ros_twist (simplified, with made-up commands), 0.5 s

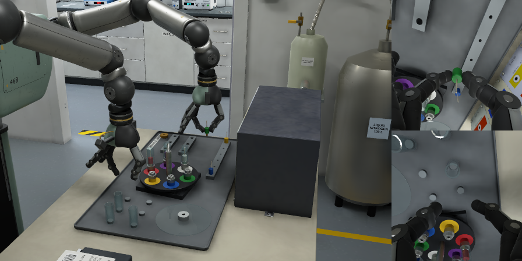R 521 -129 104, 0 1 -100, -99 13 0, 39, tips 0 -29 145, 23 102 130, 0 28 147, -23 97 134. L 654 195 126, 1 0 -100, 95 31 1, 9, tips 0 15 144, 23 -80 144, 0 -12 146, -23 -83 143. Base. Camera 1036 -1081 670, -29 88 -38, 95 31 0

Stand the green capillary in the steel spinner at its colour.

right_twist: {linear: {x: -0.006, y: -0.075, z: -0.043}, angular: {x: 0.00, y: -0.01, z: 0.31}}
right_gripper: {position: 0.038}
right_thumb: {thumb_x: 0.000, thumb_y: 0.000, thumb_z: 0.000}
right_index: {index_x: 0.000, index_y: 0.000, index_z: 0.000}
right_middle: {middle_x: 0.000, middle_y: 0.000, middle_z: 0.000}
right_ring: {ring_x: 0.000, ring_y: 0.004, ring_z: -0.004}
left_twist: {linear: {x: -0.088, y: -0.207, z: 0.053}, angular: {x: 0.00, y: 0.00, z: 0.54}}
left_gripper: {position: 0.000}
left_thumb: {thumb_x: 0.000, thumb_y: 0.000, thumb_z: 0.000}
left_index: {index_x: 0.000, index_y: 0.000, index_z: 0.000}
left_middle: {middle_x: 0.000, middle_y: 0.000, middle_z: 0.000}
left_ring: {ring_x: 0.000, ring_y: 0.003, ring_z: 0.001}
cmd_vel: {linear: {x: 0.000, y: 0.000}, angular: {z: 0.000}}
